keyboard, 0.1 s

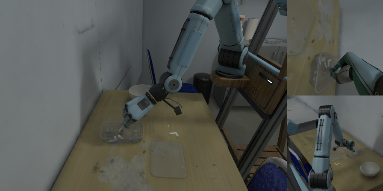R -55 464 660, -53 79 31, -55 -4 -83, 0, tips 15 38 124, 17 51 125, 6 45 62, -10 42 56, -22 41 51. Camera 524, 1 45 89, 100 -2 0

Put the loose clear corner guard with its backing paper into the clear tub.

> f7 w1
